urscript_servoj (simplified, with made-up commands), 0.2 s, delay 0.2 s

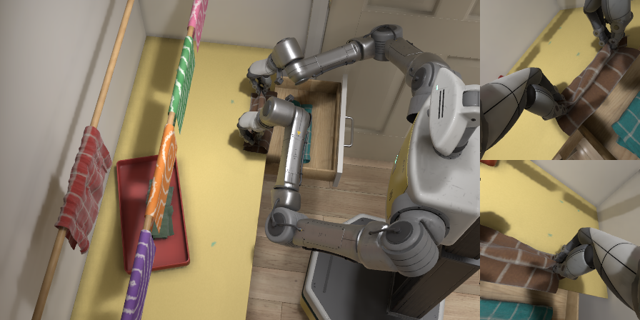R joints 19 55 -30 116 37 -80 51, 579 -361 811, -17 2 -99, 98 -10 -17, 0, tips 17 44 134, 26 56 136, 6 56 136, -11 51 132. L joints 50 -1 -62 90 19 -95 68, 553 -177 815, -16 3 -99, -97 20 16, 0, tips 17 -40 135, 24 -55 136, 6 -55 136, -12 -51 131. Torso joints 700. Base. Camera 344 764 2441, 13 -46 -88, -96 -27 0
right: servoj([0.3401, 0.9561, -0.5174, 2.0298, 0.6417, -1.3969, 0.8874])
right: rq_move(255)
right: set_thumb([0.017, 0.044, 0.134])
right: set_index([0.026, 0.056, 0.136])
right: set_middle([0.006, 0.056, 0.136])
right: set_ring([-0.011, 0.051, 0.132])
left: servoj([0.8737, -0.0106, -1.0872, 1.5661, 0.3335, -1.6574, 1.1831])
left: rq_move(255)
left: set_thumb([0.017, -0.040, 0.135])
left: set_index([0.024, -0.055, 0.136])
left: set_middle([0.006, -0.055, 0.136])
left: set_ring([-0.012, -0.051, 0.131])
set_torso([0.700])
set_base([0.000, 0.000, 0.0000])

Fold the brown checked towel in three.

right: servoj([0.3812, 0.9829, -0.5065, 2.0317, 0.7780, -1.4948, 0.8750])
right: set_thumb([0.021, 0.073, 0.121])
right: set_index([0.021, 0.037, 0.127])
right: set_middle([0.006, 0.045, 0.131])
right: set_ring([-0.011, 0.052, 0.132])
left: servoj([0.9364, -0.0066, -1.0834, 1.5671, 0.4948, -1.7198, 1.2186])
left: set_thumb([0.021, -0.073, 0.121])
left: set_index([0.021, -0.037, 0.128])
left: set_middle([0.006, -0.045, 0.131])
left: set_ring([-0.012, -0.052, 0.131])
